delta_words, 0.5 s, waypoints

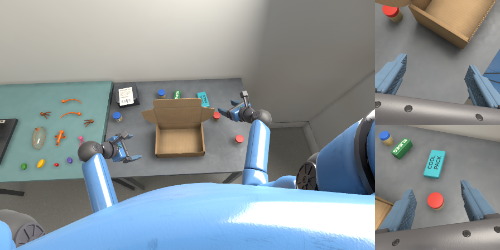R 196 780 485, -43 63 65, 84 0 55, 72. L -245 792 278, 39 84 37, 46 17 -87, 94. Base. Camera 936, 0 90 44, 100 0 0

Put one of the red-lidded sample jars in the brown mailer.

R left 21 down 83 away 8 tipnear 8 ccw 20 tipright 8 L right 0
